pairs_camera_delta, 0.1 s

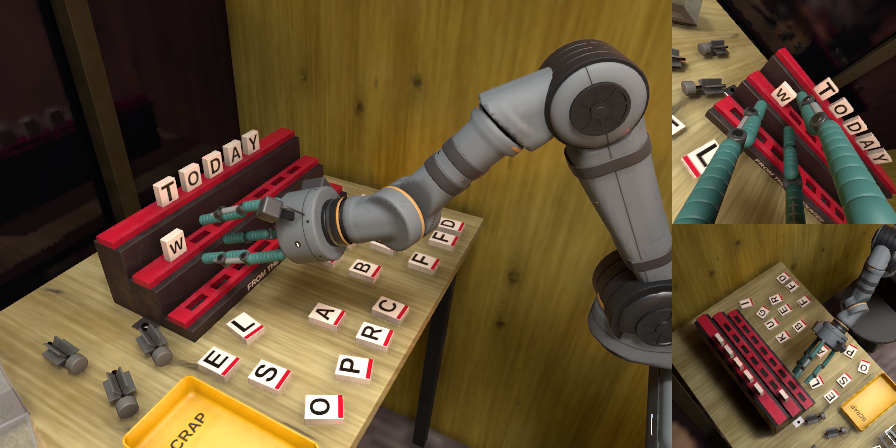R -179 22 741, -88 12 46, -31 -87 -37, 50. Base. Camera 571, 0 -83 -55

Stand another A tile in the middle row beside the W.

position x=+28 y=+9 z=+2 rotation rx=-4.9 ry=+1.9 rz=-7.4 | base forward=+0 left=+0 turn_left=+0.0
